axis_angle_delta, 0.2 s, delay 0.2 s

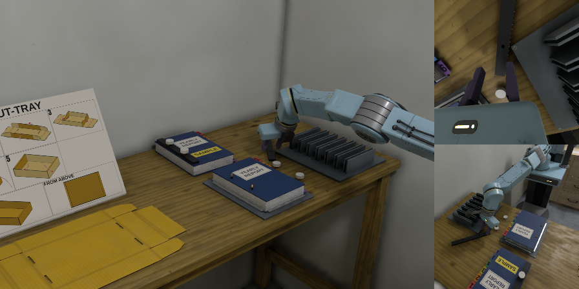R 851 -43 845, 40 -14 -91, -35 -94 -1, 39. Base. Camera -179 1120 1531, 68 -60 -41, -65 -76 3

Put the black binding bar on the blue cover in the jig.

position: 0.0 0.0 -0.8; rotation: 0.41 -0.33 0.85 0.1
base: 0.0 0.0 0.0
